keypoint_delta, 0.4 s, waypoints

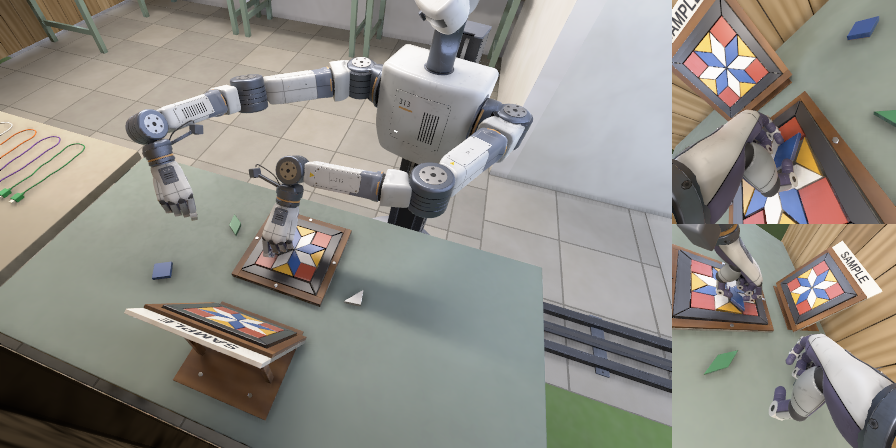R -357 675 577, 0 100 0, 49 0 -87, 23, tips 17 20 106, 17 73 108, 7 43 74, -10 40 65, -22 38 59. L -136 754 520, 0 100 0, 34 0 94, 15, tips 17 -25 107, 17 -66 108, 7 -45 63, -10 -43 56, -22 -41 51. Base. Camera 786, 2 78 63, 100 -3 0

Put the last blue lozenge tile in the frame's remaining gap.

R500500500498500504503500496t500500500i500500500m500501499r500500500l500500500 L504512495491500494501501522t500494497i501508497m500501500r500500500l501501501
